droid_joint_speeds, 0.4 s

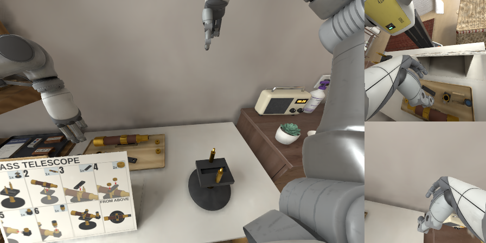R joints 116 75 -74 85 -97 104 -118, 603 -308 519, 0 1 -100, 84 -54 -1, 39, tips 13 13 128, 16 89 129, 7 47 80, -11 44 72. L joints 85 61 -57 106 122 -104 -87, 571 216 285, 30 13 -95, 87 37 32, 65, tips 12 -10 134, 25 -92 136, 6 -92 136, -11 -44 71. Torso joints 636. Base. Head -21 39. Camera 136 -31 586, 72 -28 -63, -36 -93 0

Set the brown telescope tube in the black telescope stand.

[-0.11, 0.27, -0.07, -0.05, -0.12, -0.07, -0.11, 0.62, 0.000, 0.000, 0.000, 0.000, 0.000, 0.000, 0.000, 0.000, 0.000, 0.000, 0.000, 0.000, -0.05, -0.45, -0.38, -0.34, -0.55, 0.07, -1.21, 0.37, 0.000, 0.000, 0.000, 0.000, 0.000, 0.000, 0.000, 0.000, 0.000, 0.000, 0.000, 0.000, 0.004, 0.000, 0.000, 0.000, 0.00, 0.00]
